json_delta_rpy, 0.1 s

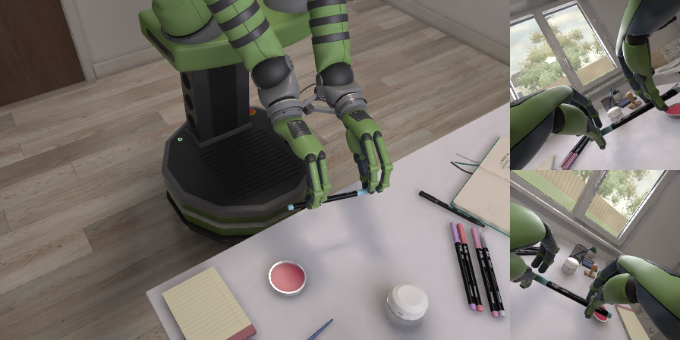R 730 -271 101, 39 -10 -92, 88 -24 40, 7, tips 15 29 146, 23 51 143, 6 51 143. L 760 -151 92, 63 -21 -75, -73 17 -66, 17, tips 15 -27 147, 23 -59 143, 6 -61 143. Camera 1124 -649 713, -59 38 -71, 54 84 0

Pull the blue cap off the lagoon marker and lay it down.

{"right": {"grip": 0.00}, "left": {"grip": 0.20, "middle": {"middle_x": 0.0, "middle_y": 1.1, "middle_z": -0.1}}}
